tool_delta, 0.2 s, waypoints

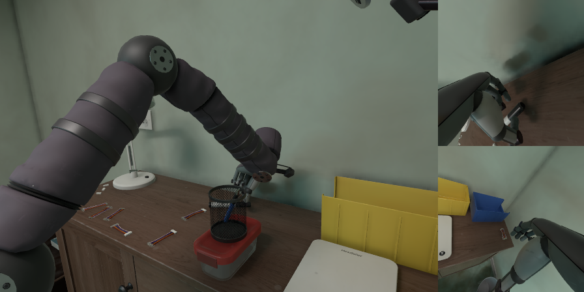R 258 110 178, 0 100 0, 98 0 18, 114, tips 15 -24 137, 21 109 141, 4 109 141, -13 110 136, -28 111 118. L 62 383 788, -34 94 2, -8 0 -100, 20, tips 15 -16 122, 15 -68 123, 7 -35 80, -9 -32 70, -22 -32 63. Camera 1198, -1 24 97, 100 4 0

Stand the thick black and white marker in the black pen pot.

R499500500500500500500 L504500518499501500491t501495500i501509500m500500500r500500500l500500499
